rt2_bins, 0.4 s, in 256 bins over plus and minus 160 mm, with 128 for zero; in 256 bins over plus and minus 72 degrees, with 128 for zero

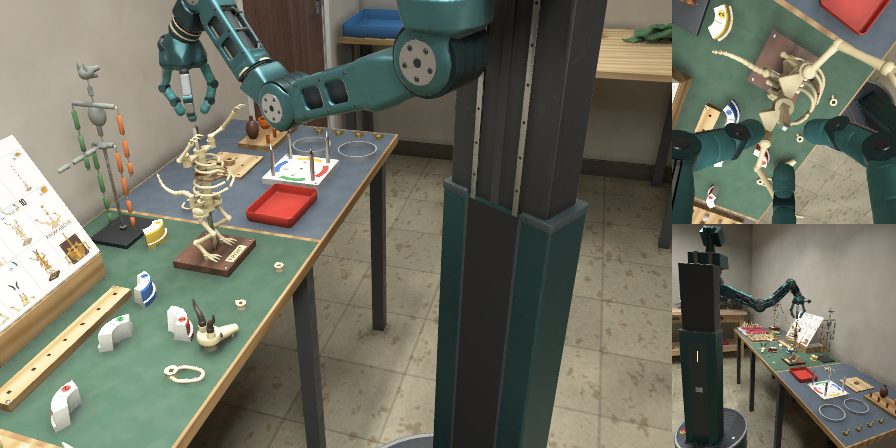R 188 -580 1139, 0 0 -100, -50 86 0, 36, tips 0 -27 152, 23 13 152, -23 13 152. Base. Camera 753 608 1592, -53 -68 -50, -77 63 -4

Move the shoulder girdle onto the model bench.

0 128 128 123 128 128 128 193 128 128 128 128 128 128 128 128 128 128 128 128
